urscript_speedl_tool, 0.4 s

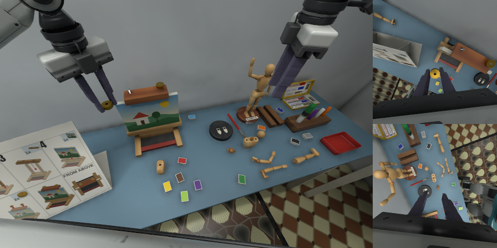R 264 262 352, 0 100 0, -22 0 -98, 47. L -241 299 321, 1 100 -1, 64 0 77, 31. Base. Camera 612, 0 78 63, 100 0 0

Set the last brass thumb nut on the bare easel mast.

speedl(in_tool([0.000, 0.000, 0.000, 0.00, 0.00, 0.00]), a=5) # right
rq_move(161) # right
speedl(in_tool([0.108, 0.183, -0.013, 0.00, -0.01, -0.64]), a=5) # left
rq_move(254) # left
set_base([0.000, 0.000, 0.000])
